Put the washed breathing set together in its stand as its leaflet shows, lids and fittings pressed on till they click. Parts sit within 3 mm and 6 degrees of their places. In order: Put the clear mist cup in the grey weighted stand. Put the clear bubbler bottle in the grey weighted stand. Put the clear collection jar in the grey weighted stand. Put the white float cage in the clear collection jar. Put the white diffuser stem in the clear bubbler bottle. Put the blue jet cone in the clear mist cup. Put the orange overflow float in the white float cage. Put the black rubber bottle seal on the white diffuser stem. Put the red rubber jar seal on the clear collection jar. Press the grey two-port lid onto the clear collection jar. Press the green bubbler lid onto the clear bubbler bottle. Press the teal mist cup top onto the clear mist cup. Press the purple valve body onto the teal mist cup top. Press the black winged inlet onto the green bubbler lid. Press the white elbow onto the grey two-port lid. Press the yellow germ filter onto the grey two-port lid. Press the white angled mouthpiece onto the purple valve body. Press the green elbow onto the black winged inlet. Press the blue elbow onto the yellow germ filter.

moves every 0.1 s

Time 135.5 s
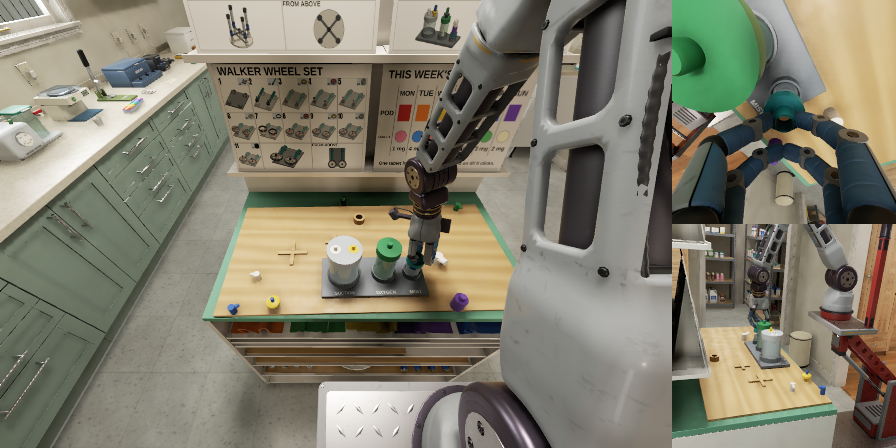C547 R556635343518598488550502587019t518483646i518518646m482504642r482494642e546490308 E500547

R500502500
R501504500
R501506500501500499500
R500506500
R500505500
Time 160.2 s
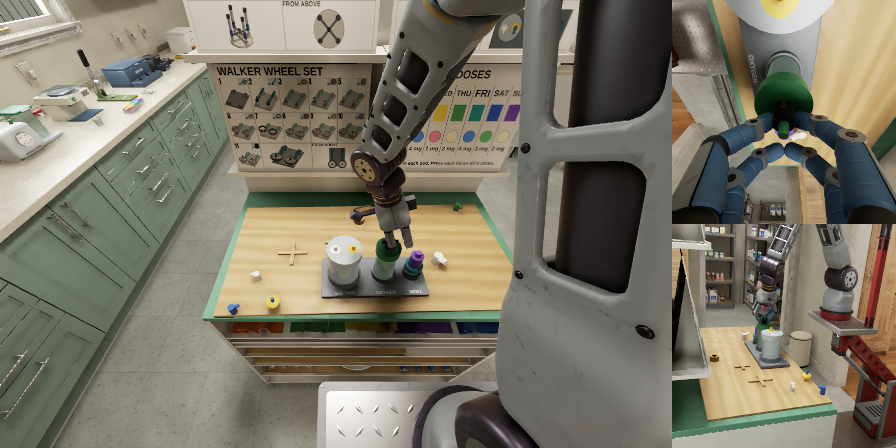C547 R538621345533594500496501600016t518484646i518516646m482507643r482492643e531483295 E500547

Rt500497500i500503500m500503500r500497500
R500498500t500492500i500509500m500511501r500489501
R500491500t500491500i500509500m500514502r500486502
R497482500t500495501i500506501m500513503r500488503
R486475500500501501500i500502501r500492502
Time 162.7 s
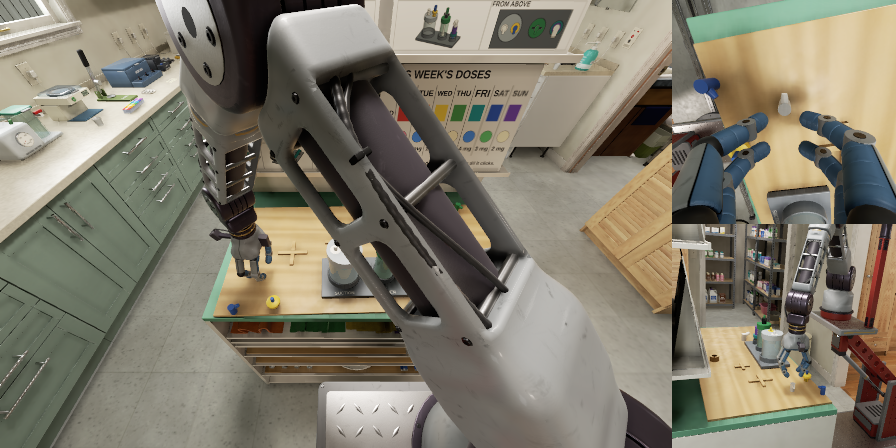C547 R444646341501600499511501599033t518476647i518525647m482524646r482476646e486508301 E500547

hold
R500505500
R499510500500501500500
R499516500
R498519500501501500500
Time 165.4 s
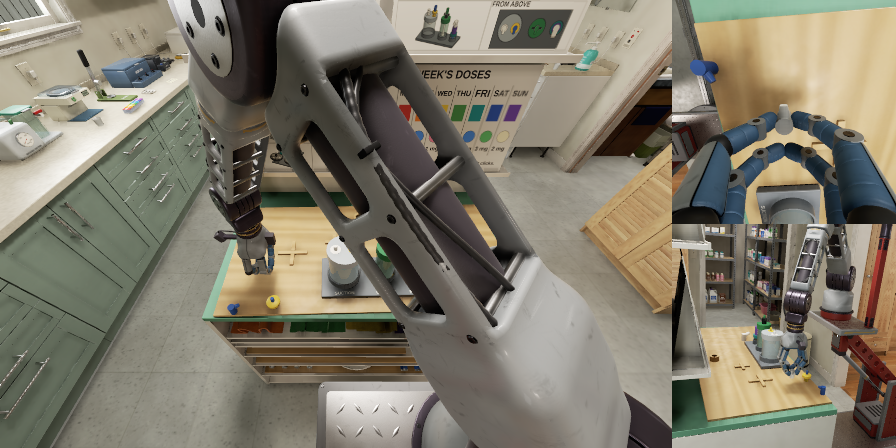C547 R449643342500600500497500600012t519487646i518515646m482507643r482494643e488507301 E500547

R524468503500472500500t500509497i500488496m500497499r500503499
R525470503500470500500t500511496i500486495m500495498r500505498
R527472503500469499500t500512495i500483493m500492497r500508497
R528474503500469499500t500513494i500481492m500490496r500510496
R529475503500469500500t500515493i500478490m500489494r500511494
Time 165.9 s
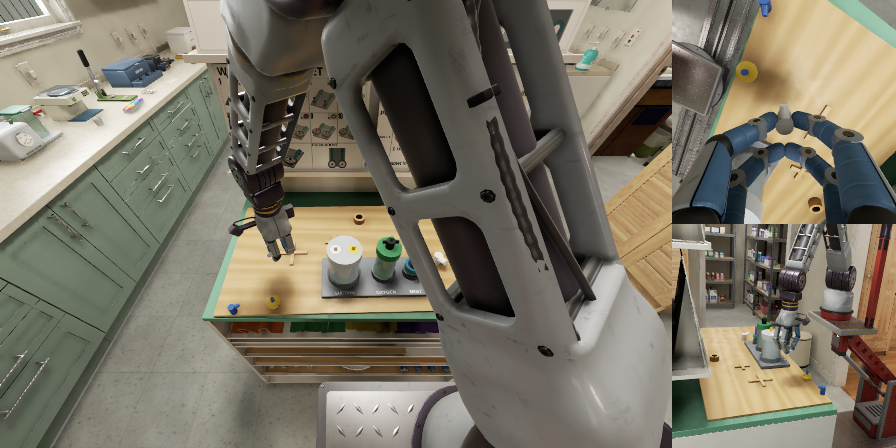C547 R462629343500600501449500586012t519487646i518515647m482506643r482494643e501494297 E500547

R530476504500469500500t500516492i500476489m500487493r500513493
R531477504500469499500t500516493
R532478504500469499500
R533480505500469499500
R534482504500469499500
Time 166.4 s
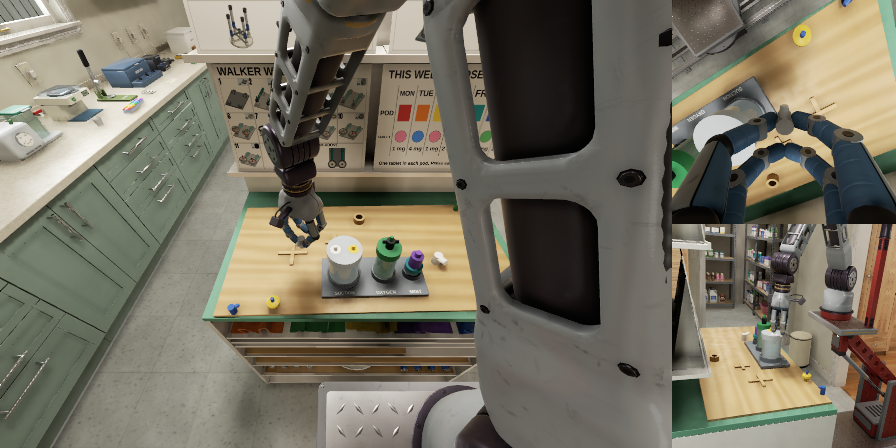C547 R480616346500600502408499539011t519488646i518514647m482506643r482495643e514485291 E500547

R534484504499469500500
R536490504499472500500
R535497505500476500500
R526506503500484499500
R515511501500493499500
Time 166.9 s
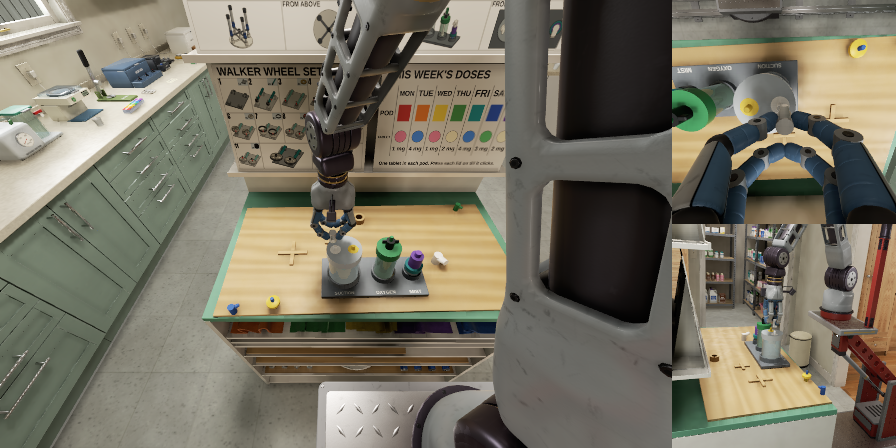C547 R497615347500600501400500499011t519488646i518514647m482506643r482495643e524481290 E500547

R506510501t500513494i500480491m500490495r500510495
Rt500509497i500487495m500497499r500503499
Rt500507497i500489496m500499500r500501500
R499500500500499500500
hold
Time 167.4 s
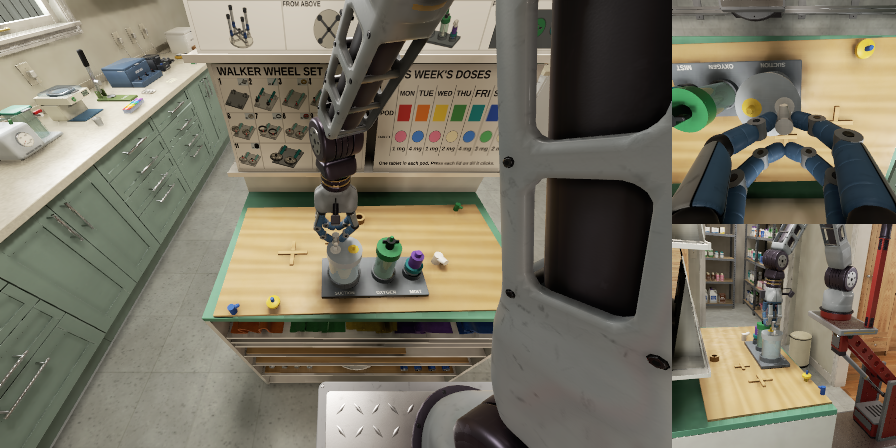C547 R498616348500600501400500498012t519487647i518515647m482507644r482494644e524482291 E500547

hold
hold
R500502499
R500504498
R500505498
R500505499500500499500
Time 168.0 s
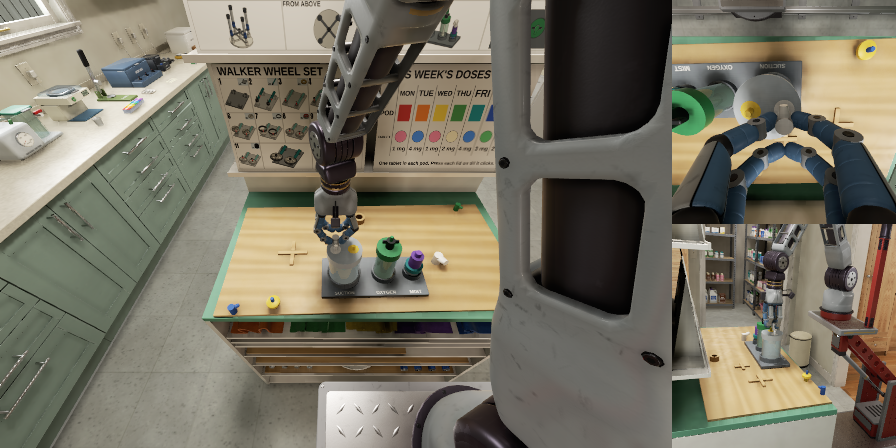C547 R498618347500600501400500497012t519487647i518515647m482507644r482494644e524482292 E500547

R500505499
R500505499
R500504500
R500505500
R500505500
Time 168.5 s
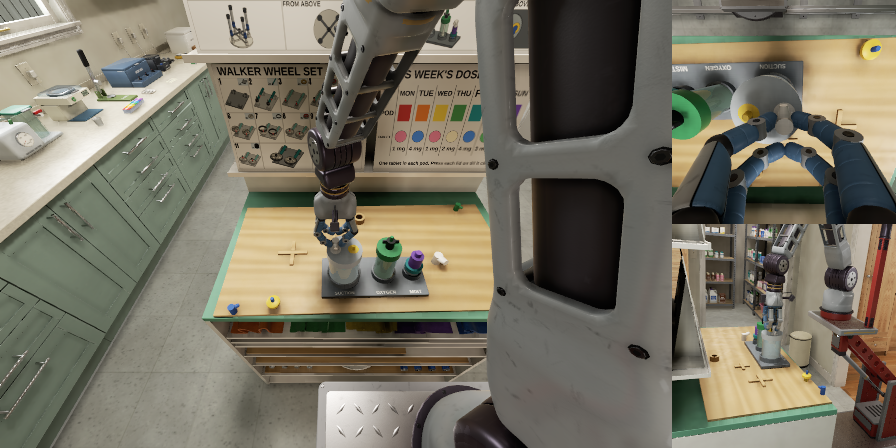C547 R498621347501600501400501497012t519487647i518515647m482507644r482494644e522483293 E500547

R500505500
R500505500
R500505500
R500505500
R500505500t500509496m500497498r500503498
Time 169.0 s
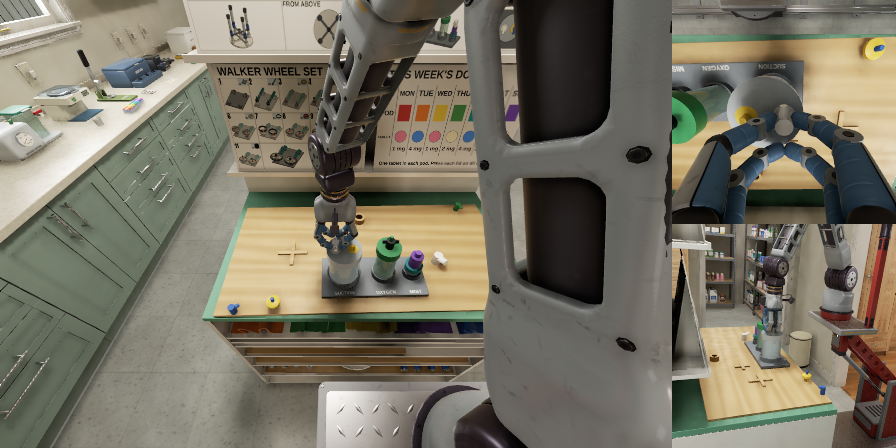C547 R498623347501600501400501497012t519487646i518514646m482507644r482494644e522485295 E500547

Rt500511496i500486495m500494498r500505498
Rt500512495i500484493m500492496r500508496
R500502500t500513494i500482492m500490495r500510495
R500500500t500515493i501480491m500489494r500512494
Rt500516493i501478490m500487493r500513493
R500500500
Rt500515494i501480492m500489495r500511495
Rt500516493i501478491m500487494r500513494
Rt500510496i500485495m500493497r500507497
R500500500t500503499i500495498m500497499r500503499
Rt500499500i500500499m500500499r500500499
R500500500m500501500r500499500
Rt500500499i500500499
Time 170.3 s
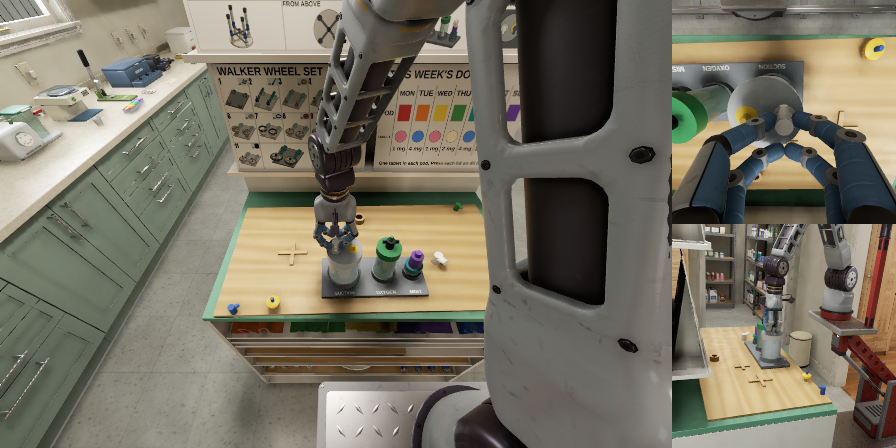C547 R498622347501600501400501497014t519486647i518516646m482507643r482493643e522484295 E500547

Rt500499500i500501500m500501500r500499500
Rt500497500i500503500m500503500r500497500
Rt500493500i500507500m500509501r500491501
R500498500t500490500i500510500m500514502r500486502
R499491500t500491500i500509500m500515502r500485502
R497483498500502500500t500494500m500511502r500488502
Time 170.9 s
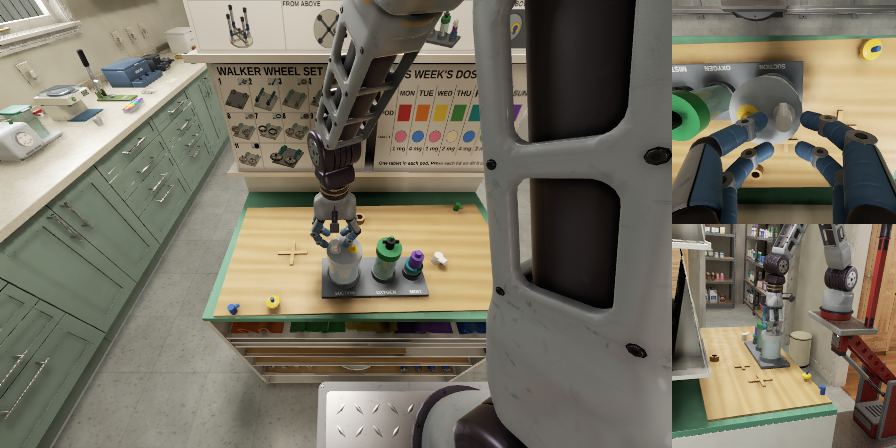C547 R497620347501600501400501498036t519475646i518526646m482522645r482478645e522484294 E500547

R487476492500507500500i500502500m500507501
R475475485500513500500m500504501
R463491477500519500500
R456512473500522500500
R454527472499524500500
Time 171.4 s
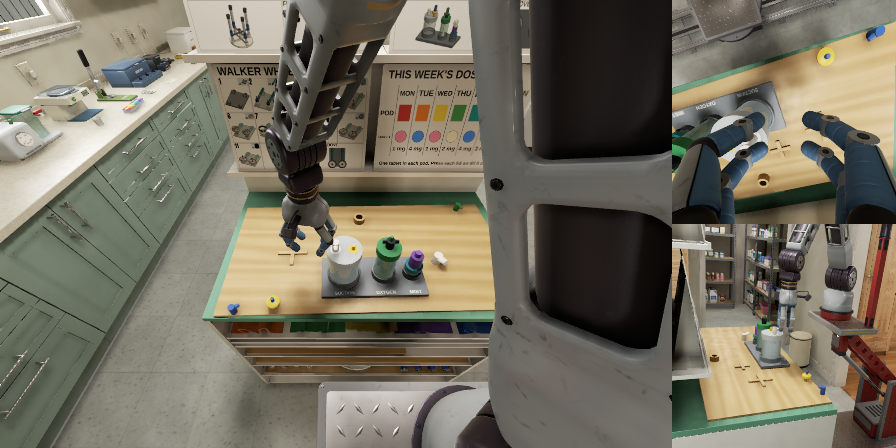C547 R480617336501600501404501528039t519473646i518527646m482527646r482473646e517481286 E500547

R457533473500524501500
R459539475500524501500
R462541476500524501500
R466541479500522501500
R472538482500518501500
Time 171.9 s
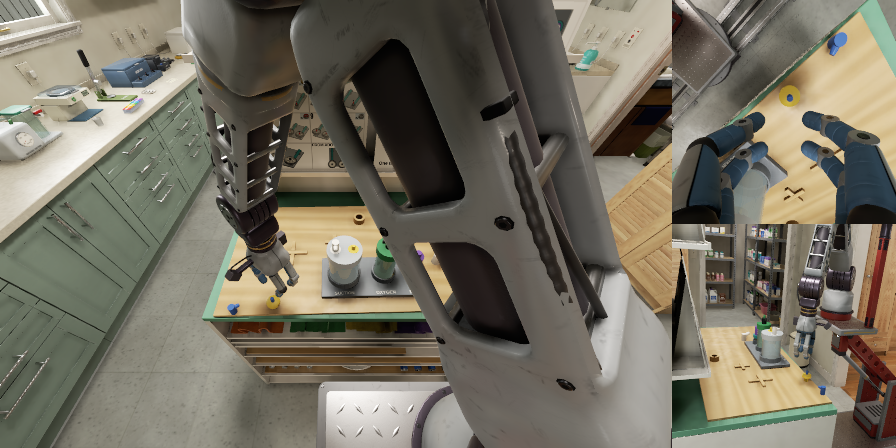C547 R461635324501600500422501563039t519473646i518527646m482527646r482473646e497492290 E500547

R481531488500511501500
R490521494500505501500
R496511498
hold
hold
hold
